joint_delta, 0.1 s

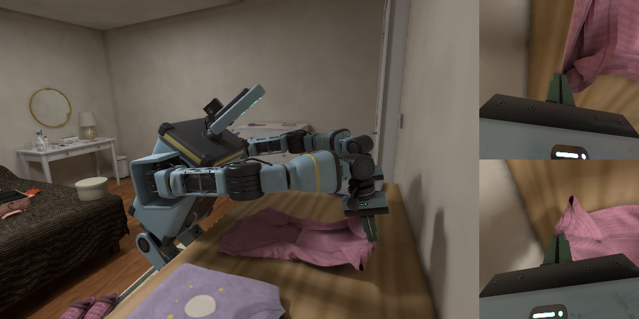R joints 131 12 -96 48 -90 81 -54, 724 -142 928, 25 -1 -97, -97 0 -25, 4. L joints 131 14 -96 49 90 -82 -55, 724 154 930, 25 1 -97, -97 0 -25, 2. Torso joints 329. Base. Camera 690 -911 1333, -43 87 -24, 90 43 -4

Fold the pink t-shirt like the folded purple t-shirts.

R453481513456441430484502 L457483505461448575489503 T506 B500500500
